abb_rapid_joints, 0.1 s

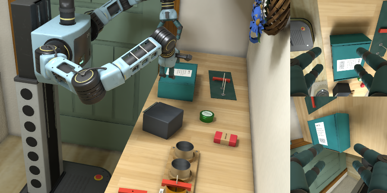R joints 89 43 -66 94 -67 77 -32, 506 -62 191, 7 66 -75, -7 -74 -66, 54, tips 19 -35 131, 19 35 131, -19 35 131, -19 -35 131. L joints 132 73 -106 107 -68 94 36, 444 306 191, 18 -20 -96, 98 3 17, 62, tips 19 39 131, 19 -39 131, -19 -39 131, -19 39 131. Torso joints 584. Base. Camera 673 -1438 785, -17 87 -47, 98 21 5
T_ROB_R: MoveAbsJ [88.7,43.3,-66.3,93.6,-67.2,77.3,-32.3], vmax, fine, tool0;
T_ROB_R: g_MoveTo 54.0;
T_ROB_R: Set_thumb [18.8,-35.1,131.0];
T_ROB_R: Set_index [18.6,35.1,131.2];
T_ROB_R: Set_middle [-18.6,35.3,131.2];
T_ROB_R: Set_ring [-18.6,-35.1,131.0];
T_ROB_L: MoveAbsJ [131.6,73.2,-106.2,106.7,-67.8,94.1,36.2], vmax, fine, tool0;
T_ROB_L: g_MoveTo 61.9;
T_ROB_L: Set_thumb [18.7,39.3,130.9];
T_ROB_L: Set_index [18.6,-38.8,131.3];
T_ROB_L: Set_middle [-18.6,-38.6,131.1];
T_ROB_L: Set_ring [-18.6,39.1,131.2];
Set_torso [584.2];
Set_base [0.0,0.0,0.0];

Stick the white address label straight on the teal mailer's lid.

Stop;
